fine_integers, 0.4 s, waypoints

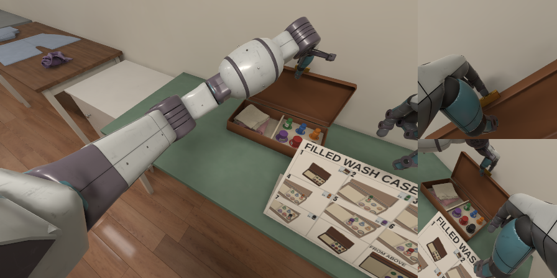R 552 -251 356, 5 1 -100, 98 19 5, 43, tips 22 14 153, 22 101 154, 9 54 93. L 973 -65 289, 34 -7 -94, -92 18 -35, 27, tips 21 -26 153, 22 -92 155, 9 -55 92. Base. Head 22 49. Camera 182 29 652, 61 25 -76, 38 -93 0
55177,-25052,35570,19748,24031,611,4268,2161,1445,15309,2152,10096,15431,877,5410,9253,97331,-6513,28901,-18332,22307,-4068,2664,2148,-2622,15295,2199,-9196,15494,889,-5456,9238,0,0,0,3853,8587

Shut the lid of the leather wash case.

55162,-25055,35545,19749,24027,598,4243,2159,1454,15310,2150,10114,15431,877,5411,9265,91217,-5354,29066,-18224,22161,-4335,2643,2148,-2520,15296,2201,-8940,15442,884,-5396,9175,-7,-3,3,3850,8587
